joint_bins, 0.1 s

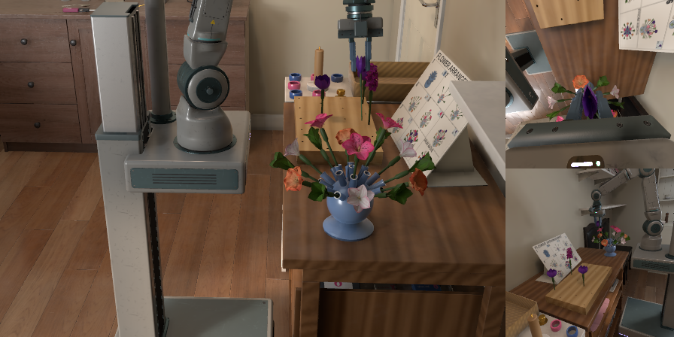R joints -21 6 -4 112 -16 63 -63, 459 65 345, 6 -24 -97, 100 -4 7, 24. Torso joints 529. Base. Camera 242 -1600 889, -3 89 -45, 100 4 0

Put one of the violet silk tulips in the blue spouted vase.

135 125 123 133 129 126 114 36 128 128 128 128
